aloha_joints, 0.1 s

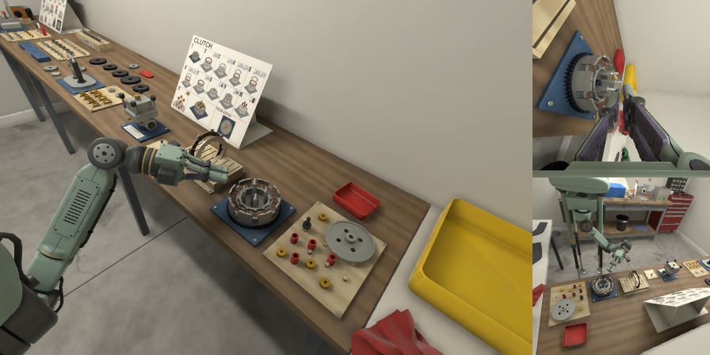R joints -112 35 66 128 82 75 -52, 625 168 122, 78 -58 -24, 18 -17 97, 6. Torso joints 621. Base. Camera 378 -246 547, 52 54 -66, 76 -64 8
[-1.954, 0.603, 1.144, 2.233, 1.423, 1.310, -0.906, 0.05, 0.621, 0.000, 0.000, 0.000]

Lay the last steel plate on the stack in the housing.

[-1.830, 0.846, 1.021, 2.170, 1.381, 1.385, -0.883, 0.09, 0.619, 0.000, 0.000, 0.000]
